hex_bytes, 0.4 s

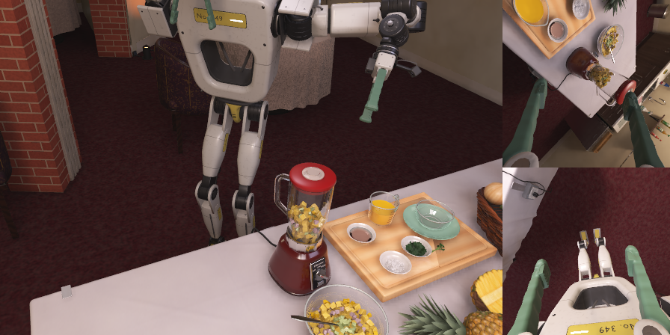R -177 384 1387, 0 100 0, -94 0 34, 124. L 353 530 1071, -29 76 -59, -17 -65 -74, 124. Camera 922, 2 56 83, 100 -3 0

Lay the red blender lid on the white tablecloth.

80080080080080080000075297BADE713879CBA000
